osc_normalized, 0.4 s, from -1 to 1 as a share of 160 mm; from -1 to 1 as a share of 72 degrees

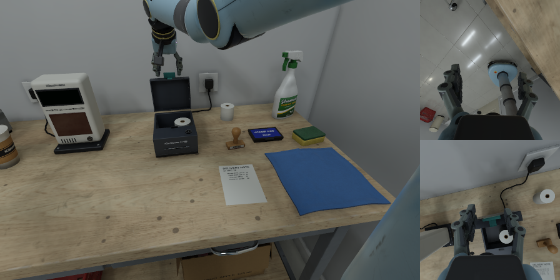R 679 -604 215, 35 -36 -86, -81 -59 -8, 58. L 614 241 227, 0 0 -100, 0 -100 0, 104. Camera 123 -73 428, 48 -68 -55, -81 -58 0

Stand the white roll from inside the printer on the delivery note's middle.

[-0.154, 0.122, 0.048, 0.004, 0.021, 0.020, 0.12, 0.001, 0.000, 0.000, 0.000, 0.000, 0.000, -1.00]
